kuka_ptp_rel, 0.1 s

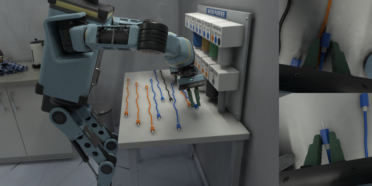R joints 113 31 -117 95 -109 86 -22, 526 -270 72, 13 -47 -87, -99 -3 -13, 15. L joints 101 18 -107 77 -108 94 -24, 526 185 26, 0 47 -88, 100 2 1, 22. Torso joints 453. Base. Camera 305 -1186 529, -2 92 -39, 100 -1 -7

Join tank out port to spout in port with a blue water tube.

R: PTP_REL {A1 -0.02, A2 -0.06, A3 0.01, A4 -0.10, A5 0.02, A6 -0.01, A7 -0.05}
R: GRIP(0.0)
L: PTP_REL {A1 -0.20, A2 0.16, A3 -0.12, A4 -0.17, A5 -0.17, A6 -0.30, A7 -0.19}
